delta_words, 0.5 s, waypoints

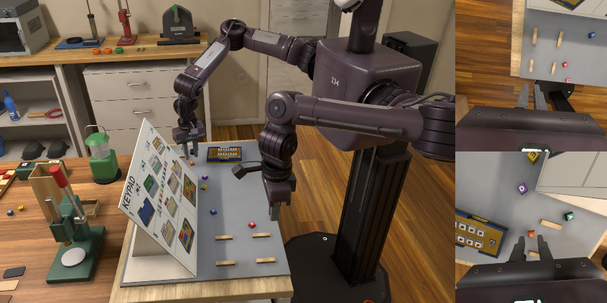R -159 745 1096, 0 100 0, -90 0 -44, 26. L 96 611 633, 0 100 0, -9 0 100, 10. Base. Camera 800, -2 56 83, 100 3 0

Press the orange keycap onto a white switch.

R down 33 near 1 tipaway 0 L right 0 open 1 B500500500
